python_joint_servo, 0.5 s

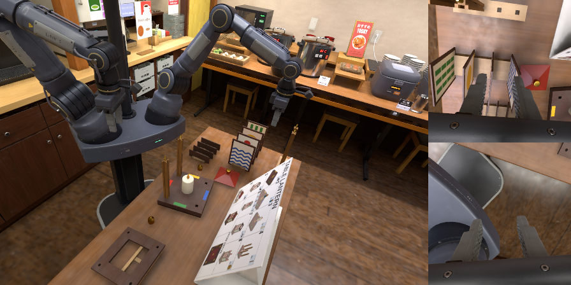R joints -17 -5 20 129 -15 68 -5, 242 -120 312, 0 1 -100, 76 -66 0, 42. L joints 11 25 -18 77 -11 71 4, 470 448 287, 0 -1 -100, 47 -88 0, 31. Torso joints 584. Base. Camera 928 -292 772, -59 53 -61, 60 79 11
right.servo_j([-0.301, -0.090, 0.353, 2.254, -0.262, 1.192, -0.083])
right.gripper.move(0.042)
left.servo_j([0.184, 0.433, -0.316, 1.343, -0.187, 1.236, 0.073])
left.gripper.move(0.031)
torso.move(0.584)
base.move(0.000, 0.000, 0.000)

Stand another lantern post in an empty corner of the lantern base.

right.servo_j([-0.302, -0.092, 0.354, 2.255, -0.262, 1.193, -0.082])
left.servo_j([0.364, 0.626, -0.303, 0.954, -0.113, 1.389, -0.131])
